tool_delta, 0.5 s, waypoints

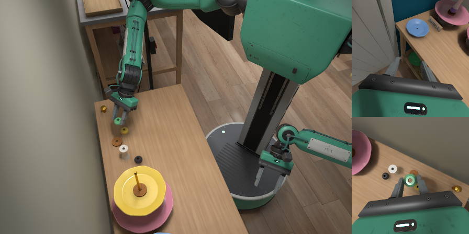R -238 902 679, -32 85 -41, -81 -2 59, 36. L 339 931 394, -30 70 -65, -91 1 42, 59. Base. Camera 1051, 0 79 61, 100 -1 0

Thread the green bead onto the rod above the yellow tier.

R573408470508500487490 L500500500 B500500500
